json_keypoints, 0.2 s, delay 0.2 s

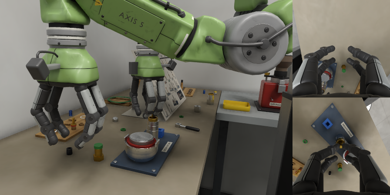R 357 33 110, -4 3 -100, -62 79 5, 3, tips 18 -10 146, 18 9 147, -18 18 146, -18 -18 146. L 467 271 130, 0 0 -100, 100 -10 0, 32, tips 18 24 146, 18 -24 147, -18 -24 146, -18 24 147. Base. Camera 304 630 287, 9 -97 -22, -99 -10 3
{"right": {"points": [361.3, 28.8, 230.3, 363.7, 24.0, 109.9, 349.8, 41.7, 111.0], "thumb": [18.2, -9.8, 145.9], "index": [18.4, 8.8, 146.8], "middle": [-18.4, 18.1, 146.2], "ring": [-18.4, -18.1, 146.1]}, "left": {"points": [467.5, 271.5, 249.6, 493.2, 268.8, 129.5, 441.5, 273.9, 129.6], "thumb": [18.4, 24.0, 146.5], "index": [18.4, -23.8, 146.5], "middle": [-18.4, -23.6, 146.5], "ring": [-18.4, 23.5, 146.8]}, "base": [0.0, 0.0, 0.000]}

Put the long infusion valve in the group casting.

{"right": {"points": [361.2, 29.2, 226.0, 365.3, 22.5, 105.4, 348.2, 44.3, 106.8], "thumb": [18.1, -18.8, 145.9], "index": [18.4, 19.8, 146.8], "middle": [-18.4, 18.4, 146.2], "ring": [-18.4, -18.4, 146.2]}, "left": {"points": [467.3, 271.4, 249.7, 492.9, 268.7, 129.6, 441.3, 273.8, 129.7], "thumb": [18.6, 24.7, 146.8], "index": [18.4, -23.9, 147.2], "middle": [-18.4, -23.6, 146.7], "ring": [-18.4, 23.8, 146.8]}, "base": [0.1, -0.1, 0.000]}
